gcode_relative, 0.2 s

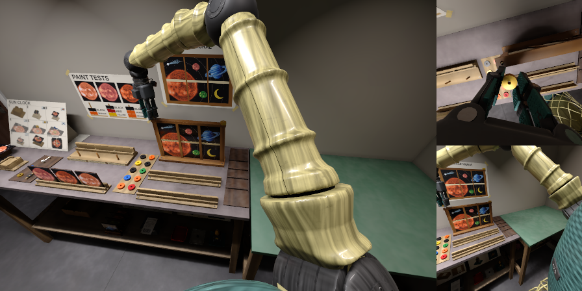R 912 -254 288, 0 -1 -100, -97 -25 1, 27. Base. Head -38 37. Camera 119 -53 661, 63 -49 -60, -62 -79 0

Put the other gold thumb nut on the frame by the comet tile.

G91 G1 X21.5 Y-15.4 Z0.5 A0.0 B-0.4 C6.1 S0.0
